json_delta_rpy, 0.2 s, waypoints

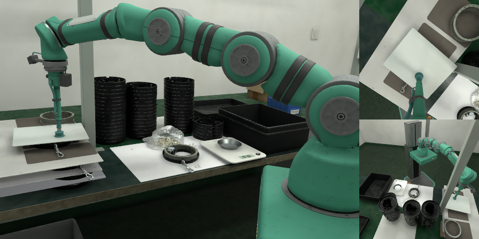R 803 -174 111, 0 0 -100, 0 -100 0, 0. Camera 205 650 467, 24 -93 -28, -96 -27 5

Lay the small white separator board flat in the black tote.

{"arm": {"position": {"x": -1.3, "y": 5.3, "z": 13.8}, "rotation": {"roll": 0.1, "pitch": 0.1, "yaw": 0.0}}}
